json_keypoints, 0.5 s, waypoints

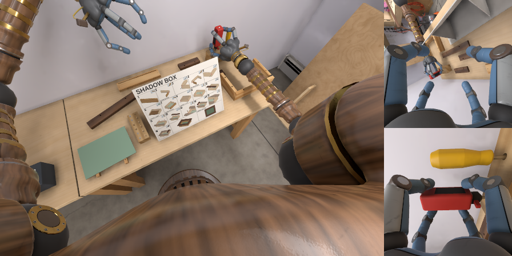R 898 -398 169, 97 23 0, -17 70 -69, 86, tips 0 -53 179, 53 0 179, 0 53 179, -53 0 178. L 725 56 367, -24 -66 -71, -49 71 -50, 114, tips 0 66 179, 67 0 179, 0 -67 179, -66 0 178. Base. Camera 96 -17 742, 40 -11 -91, -26 -97 0
{"right": {"points": [781.5, -426.3, 168.5, 907.2, -435.7, 205.3, 889.4, -361.1, 131.8], "thumb": [0.0, -52.9, 178.8], "index": [52.9, 0.0, 178.6], "middle": [0.2, 52.9, 178.6], "ring": [-52.7, -0.5, 178.4]}, "left": {"points": [753.4, 135.9, 451.9, 691.8, 104.3, 333.1, 757.2, 8.5, 400.4], "thumb": [0.0, 66.5, 179.0], "index": [66.9, -0.2, 179.1], "middle": [0.0, -67.2, 178.6], "ring": [-65.8, 0.1, 178.3]}, "base": [0.0, 0.0, 0.000]}

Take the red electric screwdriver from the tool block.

{"right": {"points": [781.6, -426.5, 168.5, 905.8, -430.0, 199.4, 890.8, -367.3, 137.7], "thumb": [0.0, -42.8, 178.7], "index": [45.3, 0.0, 178.5], "middle": [0.2, 45.3, 178.6], "ring": [-45.2, -0.5, 178.4]}, "left": {"points": [753.7, 135.8, 451.6, 692.2, 104.0, 333.0, 757.4, 8.5, 400.1], "thumb": [0.0, 66.1, 179.1], "index": [66.7, -0.3, 179.0], "middle": [0.2, -66.8, 178.6], "ring": [-66.7, 0.2, 178.3]}, "base": [0.0, 0.1, 0.000]}
